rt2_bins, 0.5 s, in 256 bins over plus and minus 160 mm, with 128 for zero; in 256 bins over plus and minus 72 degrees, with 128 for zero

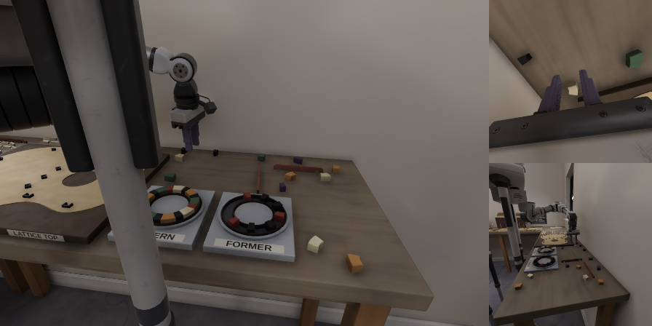R 580 -205 930, 10 -4 -99, -88 47 -11, 29. Base. Camera -157 -253 1220, 89 -14 -44, -14 -99 2

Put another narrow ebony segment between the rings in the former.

0 196 157 114 125 125 142 187 128 128 128
